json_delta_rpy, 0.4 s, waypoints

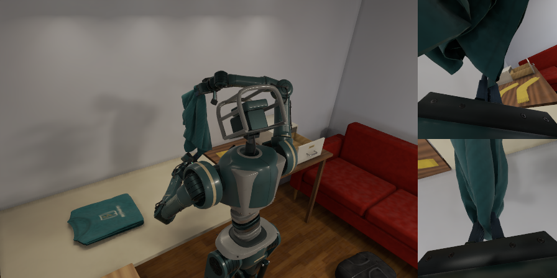R 485 -52 1472, 82 0 -58, 0 100 0, 15. L 523 -103 1095, 31 -90 30, -63 -43 -65, 2. Base. Camera -682 723 1944, 72 -52 -46, -57 -82 5

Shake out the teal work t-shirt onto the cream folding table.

{"right": {"position": {"x": -0.4, "y": -35.1, "z": -12.9}, "rotation": {"roll": 0.0, "pitch": 0.0, "yaw": 2.1}, "grip": 0.08}, "left": {"position": {"x": -7.4, "y": 66.0, "z": 42.6}, "rotation": {"roll": 6.1, "pitch": -5.3, "yaw": 3.7}, "grip": 0.00}, "base": {"forward": -0.1, "left": 0.0, "turn_left": 0.0}}
